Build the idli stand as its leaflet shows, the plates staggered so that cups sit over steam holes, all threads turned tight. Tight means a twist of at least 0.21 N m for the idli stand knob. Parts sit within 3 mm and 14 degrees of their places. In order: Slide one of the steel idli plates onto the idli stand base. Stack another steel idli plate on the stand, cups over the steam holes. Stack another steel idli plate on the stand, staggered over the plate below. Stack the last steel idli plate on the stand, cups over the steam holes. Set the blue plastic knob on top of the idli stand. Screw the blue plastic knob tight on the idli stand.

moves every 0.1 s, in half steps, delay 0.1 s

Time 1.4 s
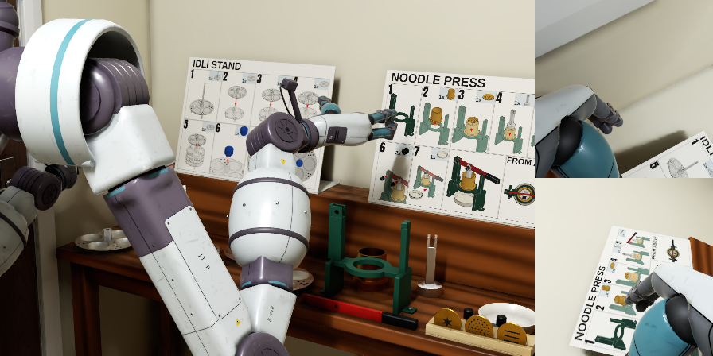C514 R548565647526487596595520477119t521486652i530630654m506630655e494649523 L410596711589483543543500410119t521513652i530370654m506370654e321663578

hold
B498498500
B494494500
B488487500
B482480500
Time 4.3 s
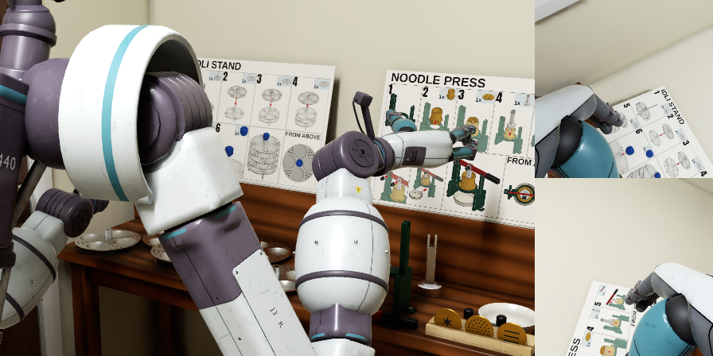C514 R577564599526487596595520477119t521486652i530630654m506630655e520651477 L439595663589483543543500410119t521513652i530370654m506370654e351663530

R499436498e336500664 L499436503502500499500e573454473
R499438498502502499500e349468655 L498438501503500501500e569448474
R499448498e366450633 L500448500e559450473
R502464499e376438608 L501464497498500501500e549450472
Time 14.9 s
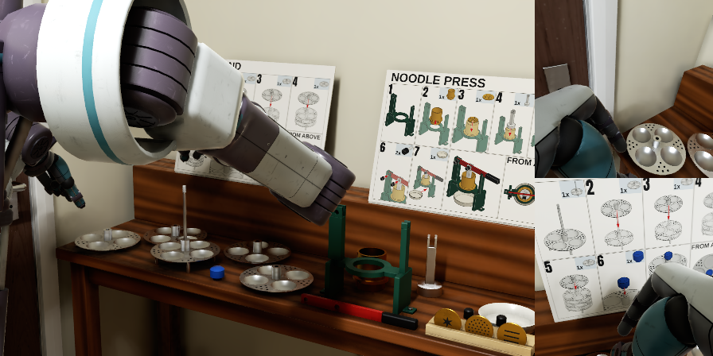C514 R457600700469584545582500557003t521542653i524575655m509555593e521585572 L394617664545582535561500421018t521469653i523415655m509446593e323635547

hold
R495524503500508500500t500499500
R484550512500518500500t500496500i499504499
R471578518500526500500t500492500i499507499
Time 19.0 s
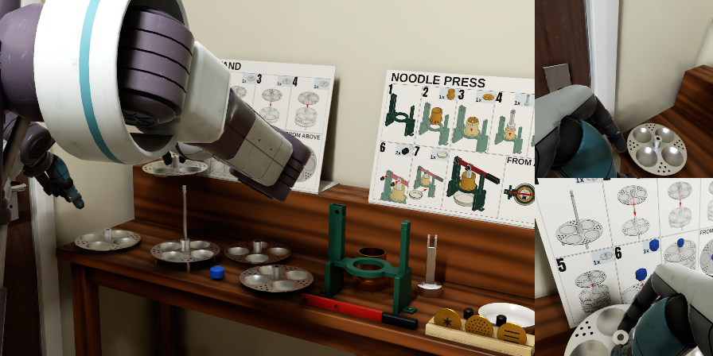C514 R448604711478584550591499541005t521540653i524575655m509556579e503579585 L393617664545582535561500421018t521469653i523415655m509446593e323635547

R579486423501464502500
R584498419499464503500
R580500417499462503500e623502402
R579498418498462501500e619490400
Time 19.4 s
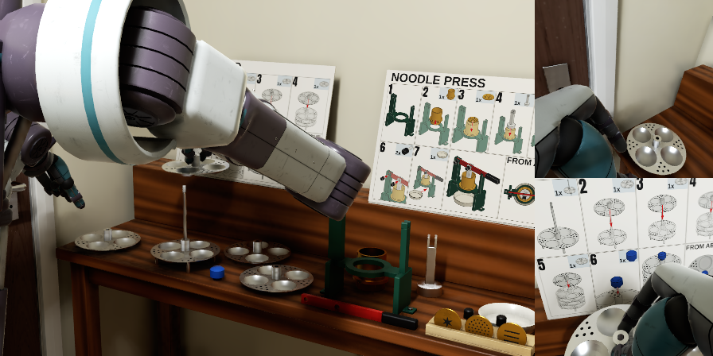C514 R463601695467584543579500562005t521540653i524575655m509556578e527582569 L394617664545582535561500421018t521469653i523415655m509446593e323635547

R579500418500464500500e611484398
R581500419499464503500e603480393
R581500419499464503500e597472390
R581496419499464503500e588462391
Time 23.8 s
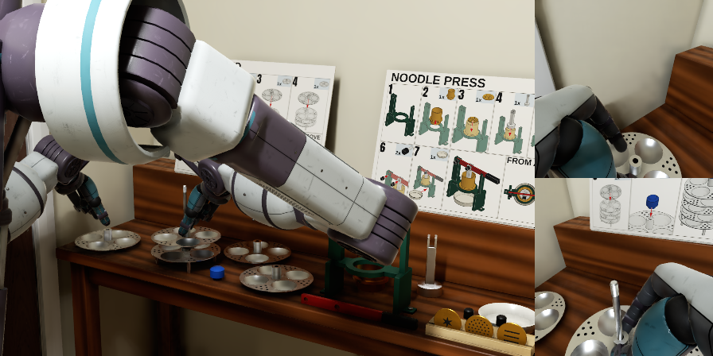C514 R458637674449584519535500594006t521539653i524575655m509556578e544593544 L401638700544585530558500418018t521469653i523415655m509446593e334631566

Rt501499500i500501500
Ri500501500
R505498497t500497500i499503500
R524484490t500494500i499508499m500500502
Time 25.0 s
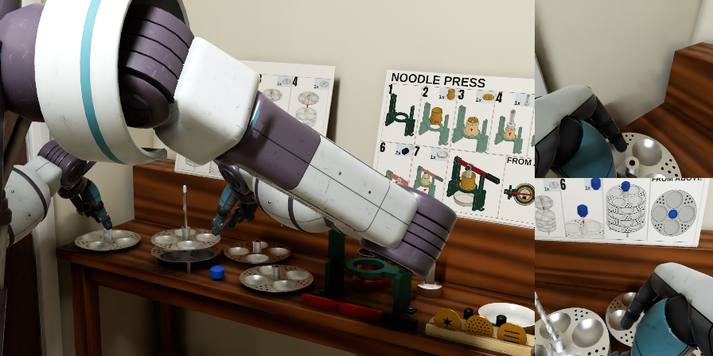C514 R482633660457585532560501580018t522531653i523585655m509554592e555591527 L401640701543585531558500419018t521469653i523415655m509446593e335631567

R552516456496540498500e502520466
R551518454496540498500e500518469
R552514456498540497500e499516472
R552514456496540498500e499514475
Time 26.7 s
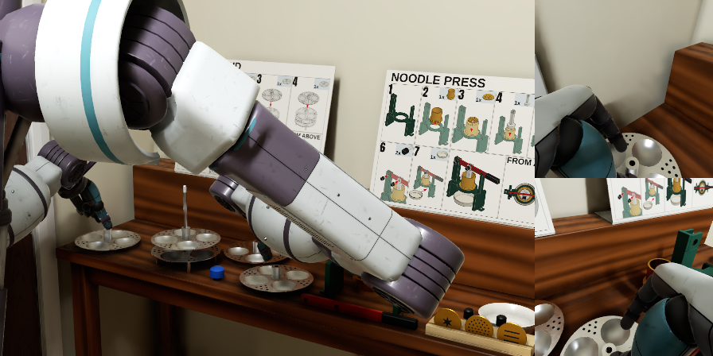C514 R510640638490587548598500521018t522531653i523585655m509554592e554601512 L401640701543585531558500419018t521469653i523415655m509446593e335631567

R490544525t500503500i500497500e483514518
R493546519t499506500i500494500e485514510
R494536506t500509500i501491500
R498518501t500501500i500498500
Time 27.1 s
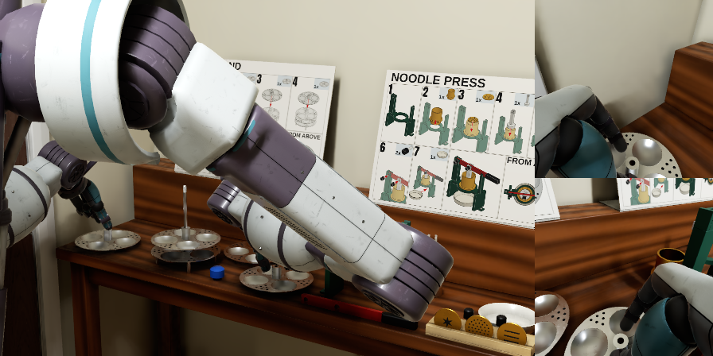C514 R509649642490588547598500521012t521535653i523581655m509554592e551603515 L401640702543585531558500419018t521469653i523415655m509446593e335631567

Rt501505499i501495499m500500498
Rt500501500i499500500m499500500
Rt500503500i500501500
Rt499500500i500499500m500500501
Rt500505498i501494498m500500498
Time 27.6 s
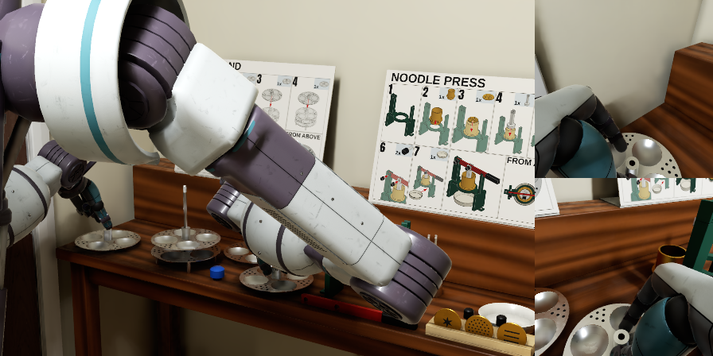C514 R509650642490587548598500521007t522539653i523579655m508554592e551604514 L401640701543585531558500419018t521469653i523415655m509446593e335631567

Rt501509497i502489497m500500496
R502498499
R500492500t501509498m500500496
R500476500500496500500m500500496
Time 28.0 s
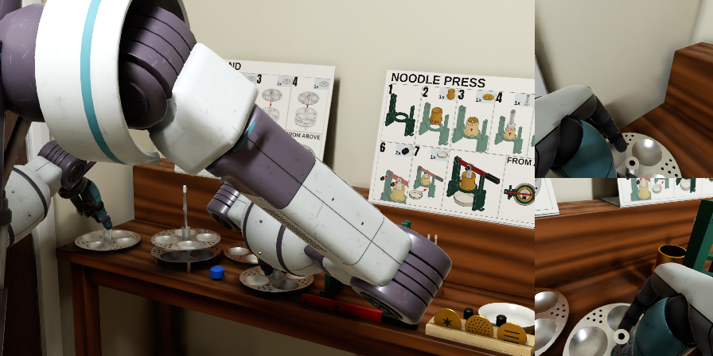C514 R509650642490587547598500521005t521540652i524576654m508555589e551604514 L401640701543585531558500419018t521469653i523415655m509446593e335631567

R500454500500486500500m500500496
R499430503500476500500t502509498i501491498m500500496e537458491
R492412505500470500500e542448495
R480404510500466500500m500500496e538448505
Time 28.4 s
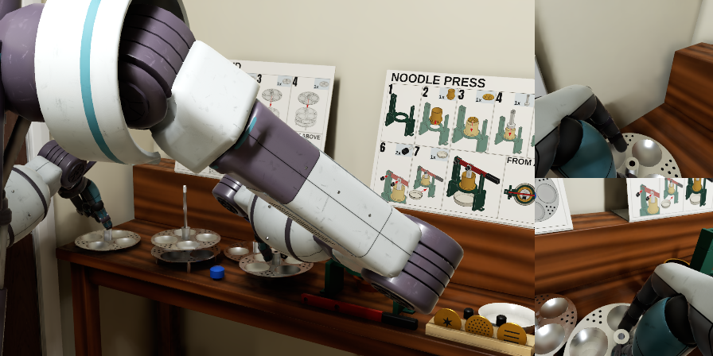C514 R508639642485587546595500532005t521540652i524576654m508555583e555600514 L401640701543585531558500419018t521469653i523415655m509446593e335631567

R465408515501464502500t502510498i501490497e529454513
R455412519501464502500m500501497e522460520
R453410522501464502500e517460527
R452410521500464500500e514460529
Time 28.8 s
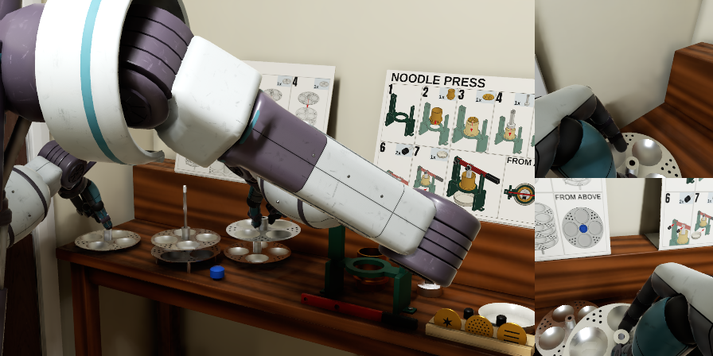C514 R500621645474587541584500554005t521540653i524576655m508555580e561590516 L401640701543585531558500419018t521469653i523415655m509446593e335631567

R453412522500464500500e511462533
R456420520501468502500e508466532
R465438515499474503500
R476458510499482503500
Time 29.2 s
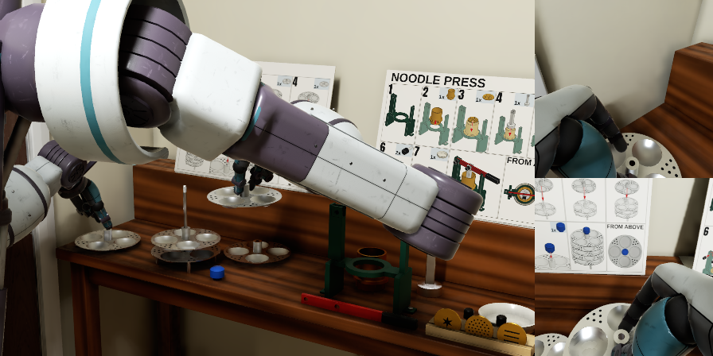C514 R491605649465588534570500572005t521540653i524576655m508556579e563583523 L401640701543585531558500419018t521469653i523415655m509446593e335631567

R490478506500490500500
R498496501
hold
hold
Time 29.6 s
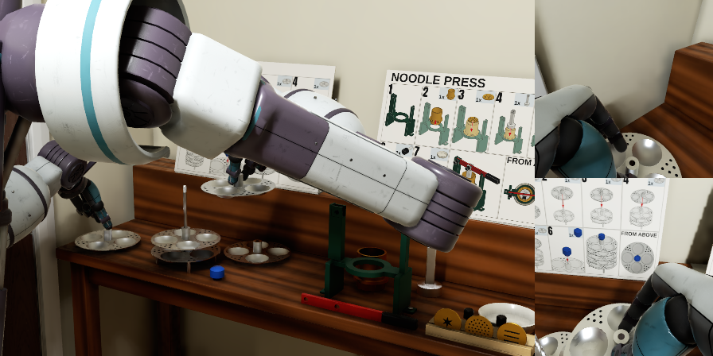C514 R489601650463588531565500576005t521540653i524576655m508556579e563581525 L401640701543585531558500419018t521469653i523415655m509446593e335631567

R482500513501502502500
R461500529501504502500
R439502545500506500500
R427502557499508498500e441520584
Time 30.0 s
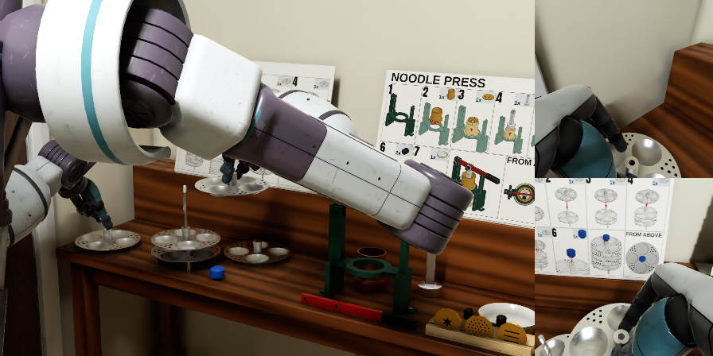C514 R484601653463587532566500575005t521540653i524576655m508556579e560582529 L401640701543585531558500419018t521469653i523415655m509446593e335631567

R419500562500508500500e432518592
R417498563500508500500e428514589
R421502559500506500500e427516583
R428500554502506499500t503510497m500500499e431510571
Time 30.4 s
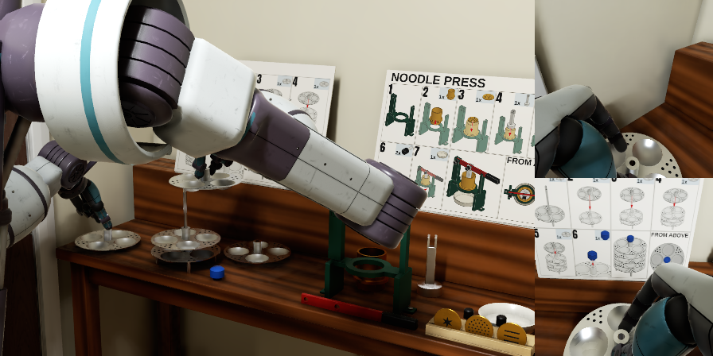C514 R468601666464587533570501571005t521540653i524576655m508556579e547586546 L401640701543585531558500419018t521469653i523415655m509446593e335631567

R447510540502506499500e448510549
R465516527
R485522510
R497522502
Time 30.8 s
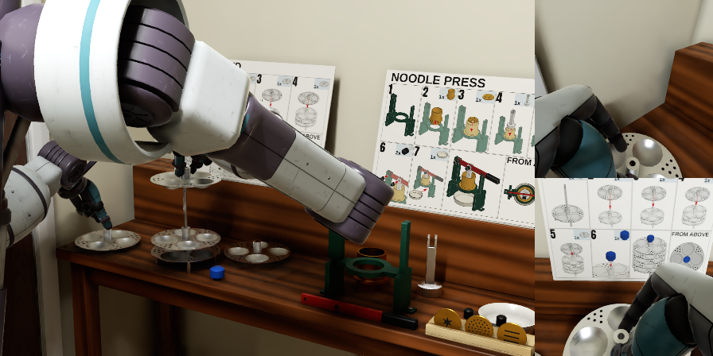C514 R457603674466587535572500569005t522541653i524576655m508556578e536589557 L401640701543585531558500419018t521469653i523415655m509446593e335631567

R501518497
R502520499
R500518500
R500518500
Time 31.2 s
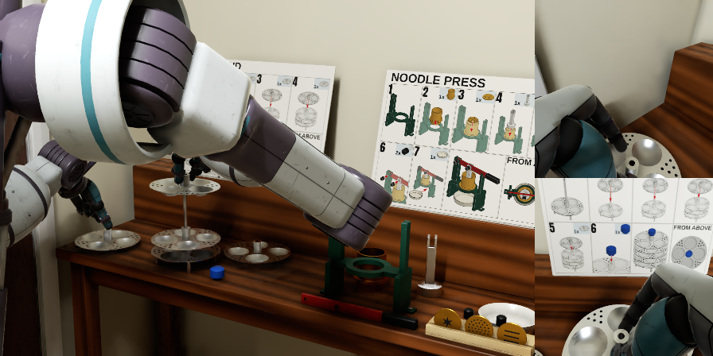C514 R458607674466587535572500569005t522540653i524576655m508556578e535591556 L401640701543585531558500419018t521469653i523415655m509446593e335631567

R500512500
hold
hold
hold
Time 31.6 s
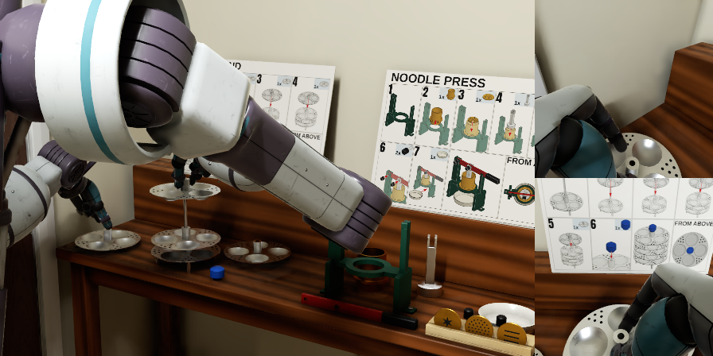C514 R457610673466587535572500569005t522540653i524576654m508556578e535592556 L401640701543585531558500419018t521469653i523415655m509446593e335631567

R500524500
R500548500500498500500e502512487
R500568500e500518481
R503564501500496500500e500518481
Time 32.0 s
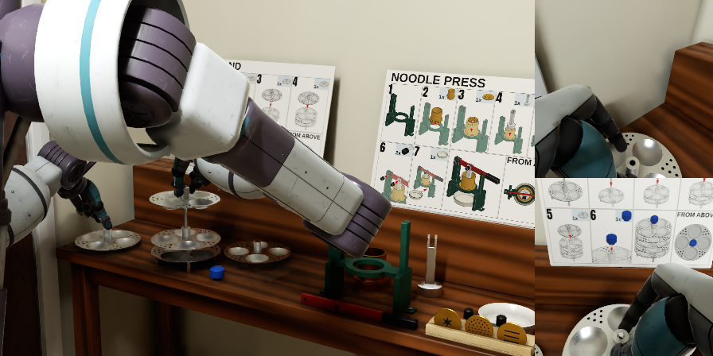C514 R457616673466587535572500570005t522540653i524576654m508556578e535594554 L401640701543585531558500419018t521469653i523415655m509446593e335631567

R502566499e497522480
R502562499500498500500t501508498i501492498e498522482
R500544500t500503499i500497499
R500530500t500499500i500501500
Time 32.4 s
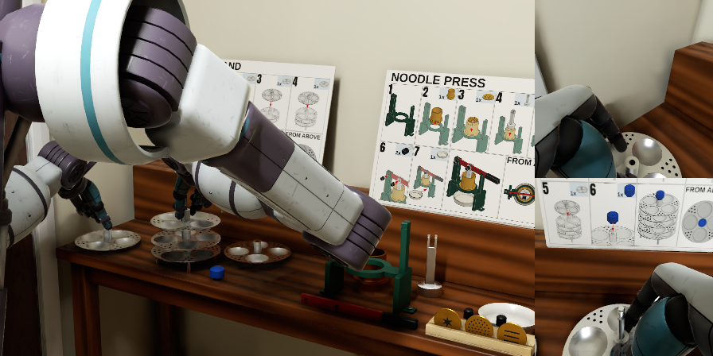C514 R458629673465587534570500571005t522540653i524576655m508556578e534598551 L401640701543585531558500419018t521469653i523415655m509446593e335631567

hold
R500504500t500499500i500501500
Ri500501500
R503498498t501497500i500503500
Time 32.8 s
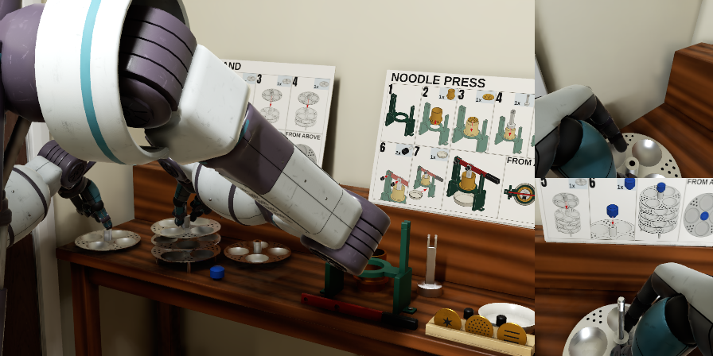C514 R458631674465587534570500571008t522538653i524578655m508556578e534599550 L401640701543585531558500419018t521469653i523415655m509446593e335631567

R517484485t500492500i499506500m500499503
R533470470t500493500i499506500m500500505
R559464466501502502500m500501509e551478464
R576468474501506502500m500497507e553476460
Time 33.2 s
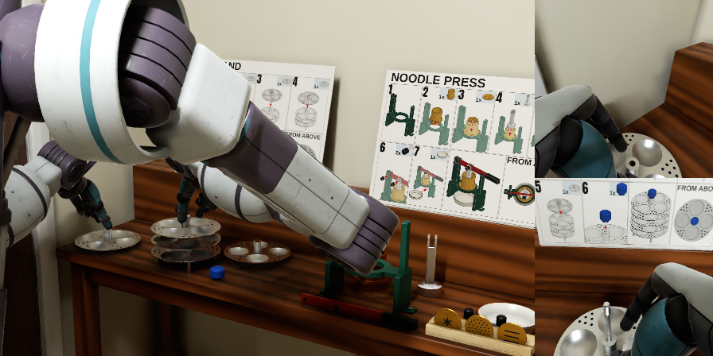C514 R462627670465587534570500571018t522532653i523584655m509555582e537598547 L401640702543585531558500419018t521469653i523415655m509446593e335631567

R588486502502512503500i500501500m500499507e538482467
R588510528502518503500m500499505e520494478
R586530540504520502500m500500503e509502488
R583538543504520502500m500501503e504506491
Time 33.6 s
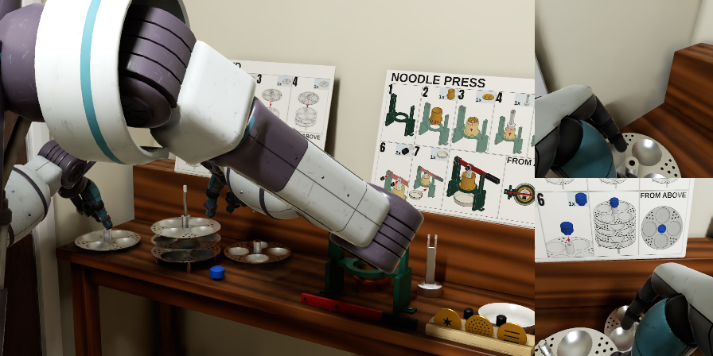C514 R480626671467586539577500564018t522531653i523585655m509554591e545595541 L401640701543585531558500419018t521469653i523415655m509446593e335631567

R581546539504518502500
R574550536504516502500
R559552527504514502500
R540544520504510500500
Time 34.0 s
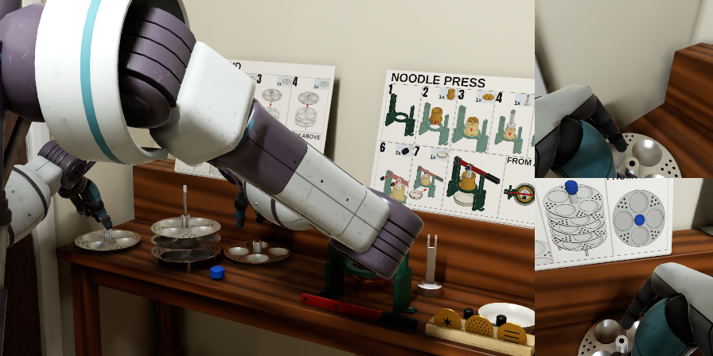C514 R496636679470585544584501555019t522531653i523586655m509555593e545596539 L401640701543585531558500419018t521469653i523415655m509446593e335631567

R519526512503506501500
R505510504
hold
hold
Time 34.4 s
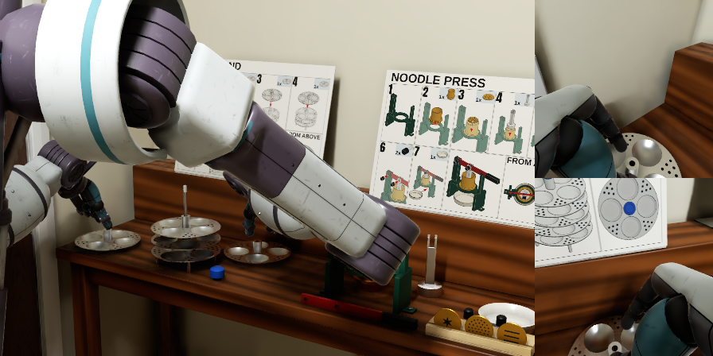C514 R500640681471584546586501552019t522531653i523586655m509555593e543599538 L401640702543585531558500419018t521469653i523415655m509446593e335631567

R495520510e492502510
R493540519t500501500i500499500e481508514
R492552517t500504500i500495500e479514511
R496542509t500508500i501492500
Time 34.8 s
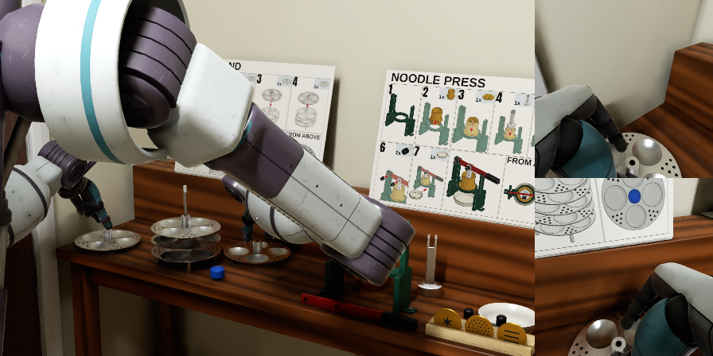C514 R498646683471584546586501552018t522531653i523585655m509555593e542599540 L401640701543585531558500419018t521469653i523415655m509446593e335631567

R499526503t500506500i500496500
Rt500503499i500497499m500500499
R502500499t500498500i500499500m500499500
Rt499501500i500496500
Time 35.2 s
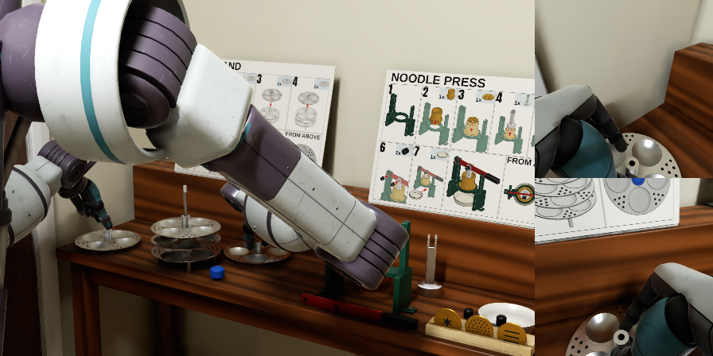C514 R498650684471584547586501552009t522538652i523579654m509555593e539601540 L401640701543585531558500419018t521469653i523415655m509446593e335631567

Ri500497501
Rt500503500i500497500
Rt500503501i500501500m500501500
Rt501502500i501496499
R500496500t501506499i501491498m500500497
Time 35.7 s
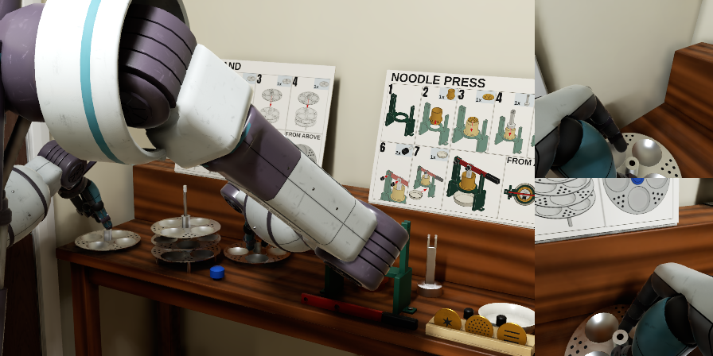C514 R498650684471584547586501552007t521539653i523577655m509554593e539601540 L401640701543585531558500419018t521469653i523415655m509446593e335631567

R500488500t501506498m500499496
R500462500t501507498m500499496
R500436500500498500500t501509498i502491498m500500496e519476507
R500408500502496499500m500500496e525464510
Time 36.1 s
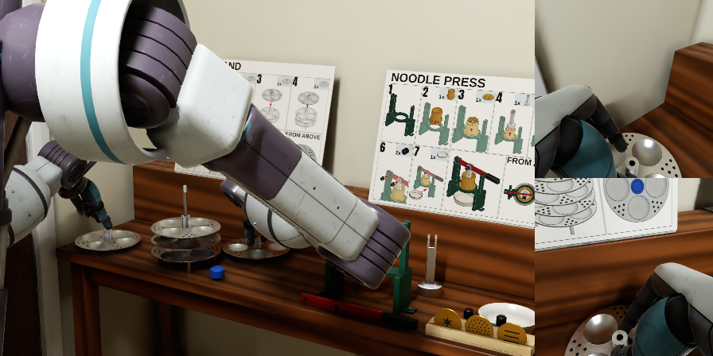C514 R498645684471584547586501552005t521539653i524575655m509554589e540601540 L401640702543585531558500419018t521469653i523415655m509446593e335631567

R500396500499494498500t501509498m500500496e526460512
R500390496499494498500e526458512
R494394490498494501500t501506498i500494498m500500496e525460510
R479408466498492501500t502504499i500495499e528468496
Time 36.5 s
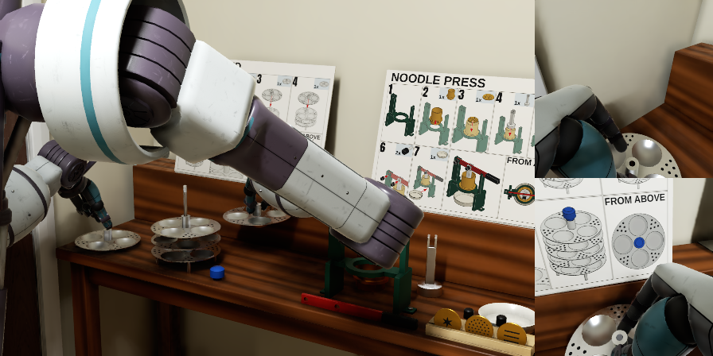C514 R498625683470584546584500555005t521539653i525574655m509554584e545593542 L401640701543585531558500419018t521469653i523415655m509446593e335631567

R465422444500490500500t502503499i500496499m500501498e529476482
R452442424500488500500i500497499m500501501e529486470
R448450417500488500500t501503500m500500503e528490469
R446456413498488501500t500502500m500500504e524492471
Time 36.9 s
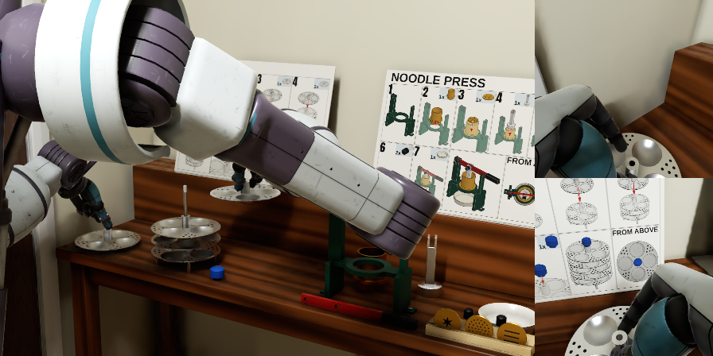C514 R491609672467584544580499560006t521538653i524575655m509555583e551588539 L401640701543585531558500419018t521469653i523415655m509446593e335631567

R448460417498488501500t501505499i501495499e521492473
R454464430498488501500m500500501e518490479
R466474446498490501500t501504499i501496499
R481488469i500497499
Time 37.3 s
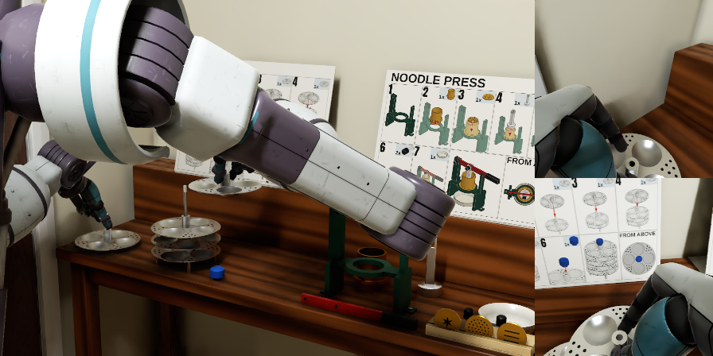C514 R481602656464584542575499566006t521539653i524575655m509554586e555587534 L401640701543585531558500419018t521469653i523415655m509446593e335631567

Rt501502499m500500501
Ri500498499
Rt501503499i501497499m500500502
R500498500t501507499i501494499m500500501
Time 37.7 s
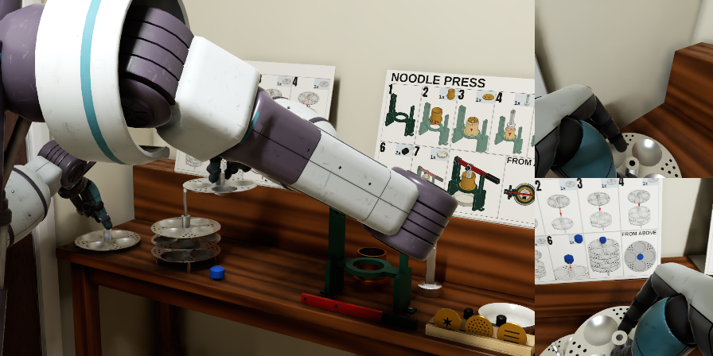C514 R479601654463584541574500567006t521538653i524575655m509554586e556586533 L401640701543585531558500419018t521469653i523415655m509446593e335631567

Rt501510498i501491498m500500498
R499498498t501512497i501488496m500500496
Rt501509498i501490497
Rt501508498i501492498m500500496
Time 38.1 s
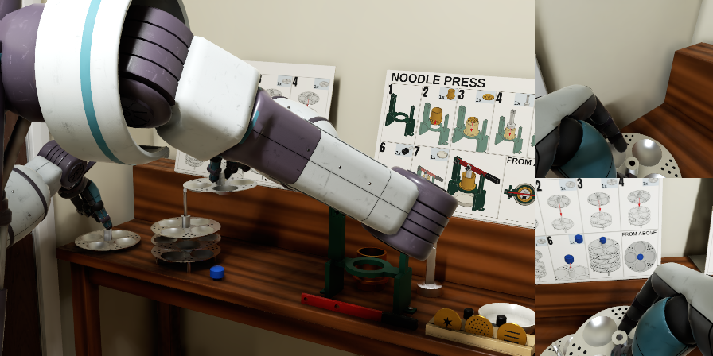C514 R479600653463584541574500567005t521539653i524574655m509554584e556586533 L401640701543585531558500419018t521469653i523415655m509446593e335631567

R500498500t502507499i501494499
Rt502505499i501494499m500501498
Ri501495498m500500501
R491500508500502500500t501503499i500496498m500500503
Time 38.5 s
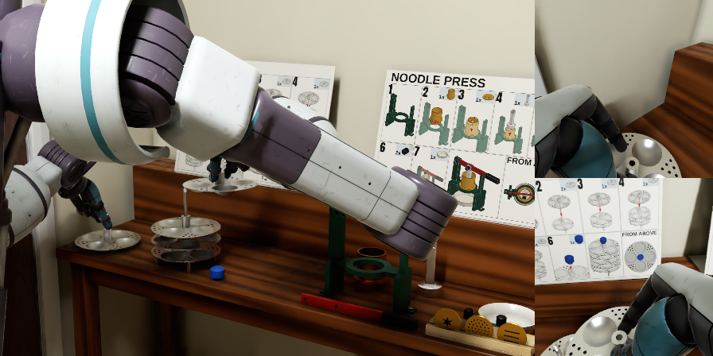C514 R479600653463584540574500567006t521539653i524575656m509555581e556586533 L401640701543585531558500419018t521469653i523415655m509446593e335631567

R474500523502504499500i500497499m500499504
R454502543503506501500t500503499m500500504
R437502558504508502500t501506499i501494499e442520569
R430502565506510501500m500501500e432518576
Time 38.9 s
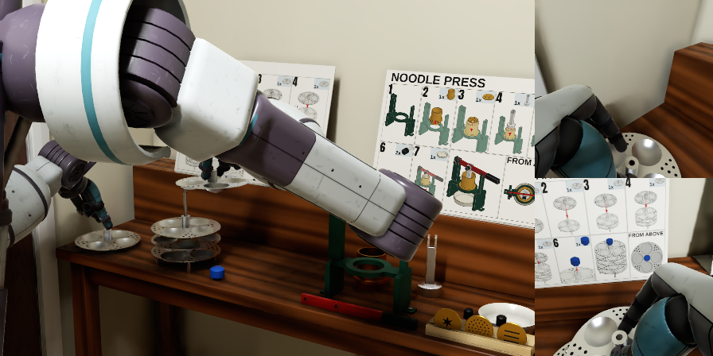C514 R473600659464583543576500565006t521539653i524575656m509554586e551589538 L401640701543585531558500419018t521469653i523415655m509446593e335631567

R430500565506510501500t501505499e429514575
R439506554504508500500t501504499i501496499m500500499e436514561
R458514538503506501500t501503499m500499500e453514538
R478518521503504501500i500497499m500499501e473512517
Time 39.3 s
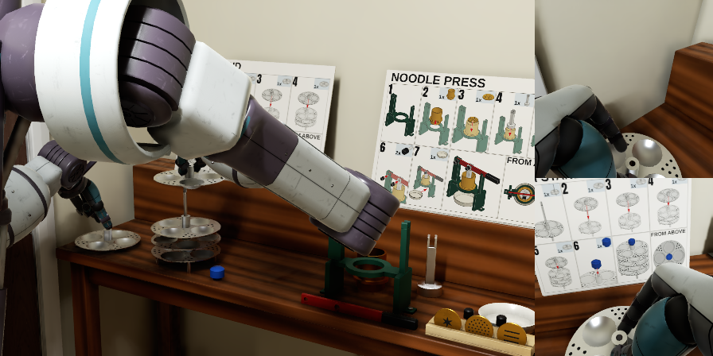C514 R460602672466582547580499560006t521539653i524575656m509555585e538592553 L401640701543585531558500419018t521469653i523415655m509446593e335631567

R493518507m500500502
R500522500t501503500m500500503
R501522497
R500520500
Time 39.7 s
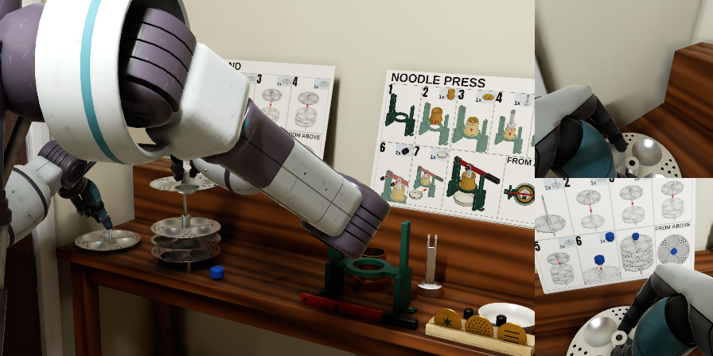C514 R458606673466581548581499559006t521538653i524575655m509554588e534594554 L401640701543585531558500419018t521469653i523415655m509446593e335631567

R498520501
R498514501m500500501
Rt500503499
R502500499
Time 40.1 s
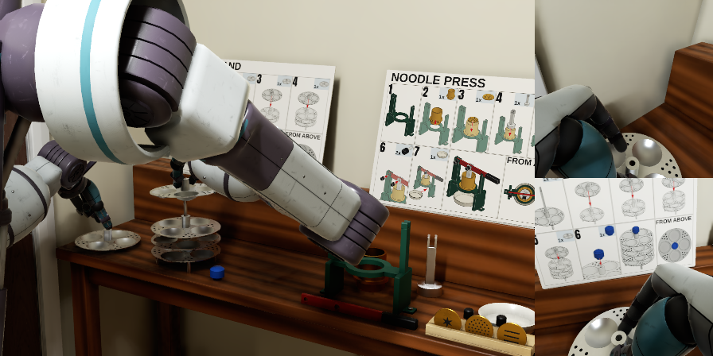C514 R458609673466581548581499559006t521538654i524575655m509554589e534596553 L401640701543585531558500419018t521469653i523415655m509446593e335631567

Rm500500501
Rt501502499
hold
hold
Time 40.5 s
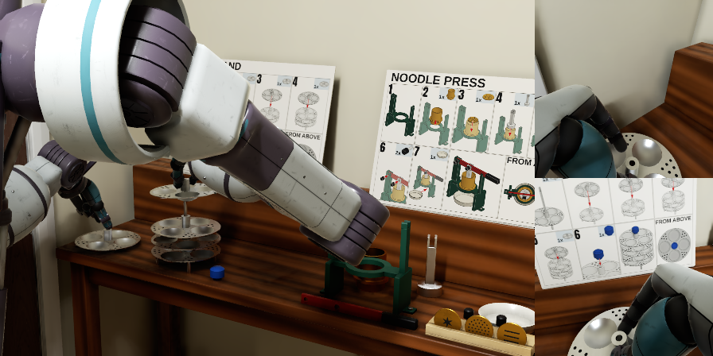C514 R458609673466581548581499559006t521538653i524575655m509554590e534596553 L401640701543585531558500419018t521469653i523415655m509446593e335631567

R500500500t501505499
Rt501507499i501494499m500500498
Rt501508498i501493498m500500496
Rt501507499
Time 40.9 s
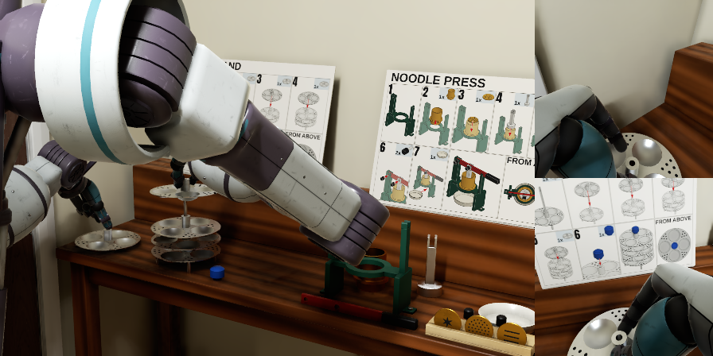C514 R458609673466581548581498559005t521539653i524575656m509554589e534596553 L401640701543585531558500419018t521469653i523415655m509446593e335631567

Rt501505499i501495498m500500496
R500504500t501504499i501496499 L501502502
R500524500500502500500t501503499i500497499m499500500 L506512510
R500546500500504500500m500500502e495514492 L511526521t500497500i500501500
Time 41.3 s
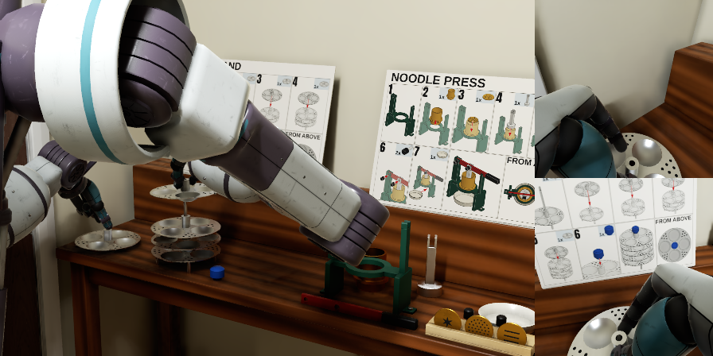C514 R458610673466581548581498559006t521538653i524575655m509554585e534596553 L401640702543585531558500419018t521469653i523415655m509446593e336631567

R500560500500504500500e493520488 L510534520t500494500i500505500
R498558501500504500500m500500501e492520486 L505532511t500494500i501508500
R498544501t500502500i500499500m500500499e491516489 L501520502t500495500i501505500
R500526500t501500500i500501500e496510493 L499508498t500496500i501505500
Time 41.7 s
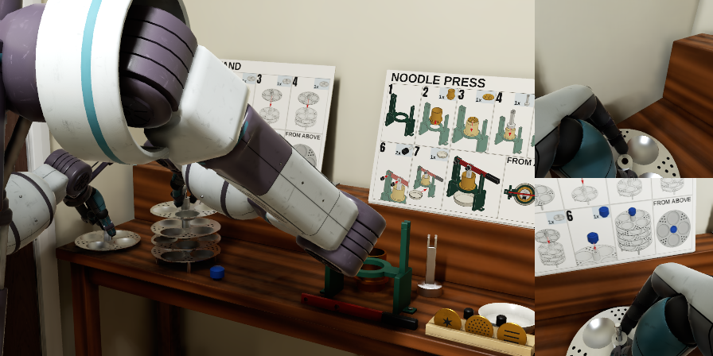C514 R458622673468581549582499557006t521538653i524574655m509554587e532600551 L403647705543585530558500419010t521464653i523421655m509446593e338631568

R500512500t500499500i500501500e500504496 Lt500496500i500499500
Ri500501500 Lt500499499i500502499
R500500500t500499500i500501500 Lt500496498i500506498m500500498
R502498496t500497500i499503500 Lt501492497i502511497m500501496
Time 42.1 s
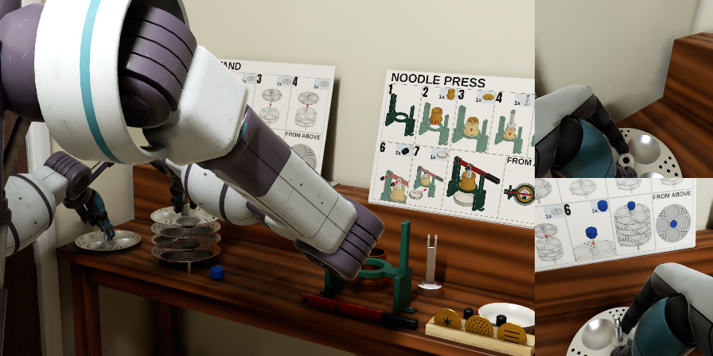C514 R458624674468581549582498557008t521537653i524576655m509554586e531601550 L402647705543585531558500419007t522461653i524422654m509446593e338631568

R514484477t500494500i499508500m500500502 Lt501490497
R529466456t500493500i499509500m500499504 Lm500500496
R547458431t500496500m500499504e556484453 L502494499m500500496
R560466418500502500500t501499500m500500503e567482437 L502486499m500500496
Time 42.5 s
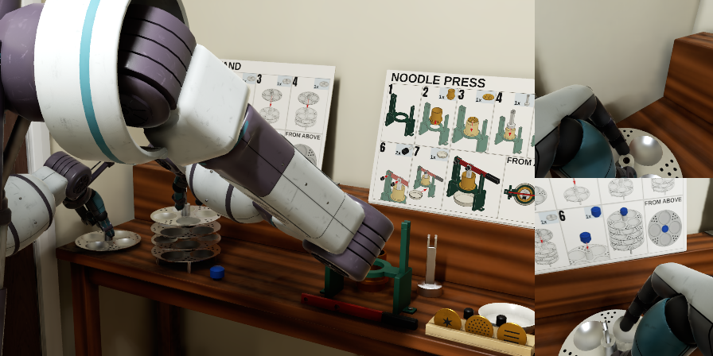C514 R461620668468581549582498557018t521530653i523584655m509554588e535600547 L402647705543585531558500419004t521460652i524424654m509446588e338631568

R567484411498504501500m500500503e568484424 L500464500500504500500m500500496
R570500412497504502500m500501503e567484414 L500442500500508500500
R573508412496504500500e565482408 L505420490500510500500m500500496
R571512413497504499500e562478407 L513410475500512500500
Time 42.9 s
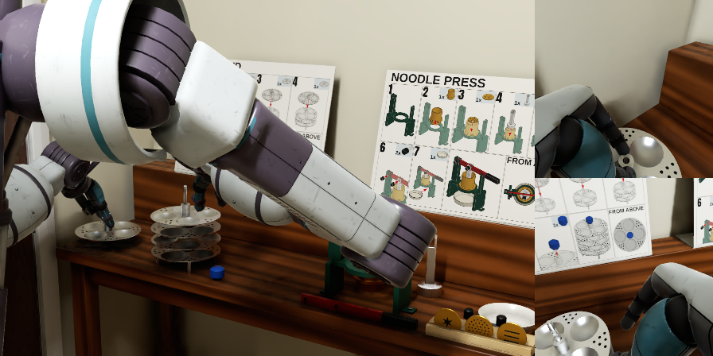C514 R475617650469581550584499554019t522530653i523586655m509554592e548597532 L403639705544585529555500417004t521459652i524424654m509446583e337630570

R561512424498504501500e551476419 L525412456500514500500m500499497
R548508442498504501500 L532424442500512500500
R526502470 L537428435500512500500
R508504490 L538434432497512499500t503492498m500499499e497496502
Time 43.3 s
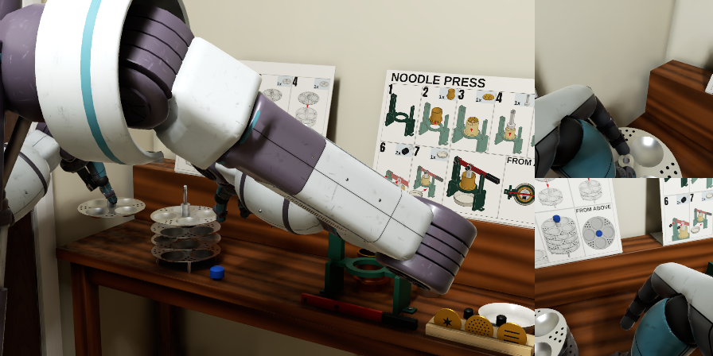C514 R487618636470581550585500552019t522530653i523586655m509554593e559593515 L408622695546585527548501412005t521459652i524424654m509445580e334628572

L537434435497512499500e497494507
R498500501 L537432435499512498500e502494511
L538432432497512499500
L538434432498512501500
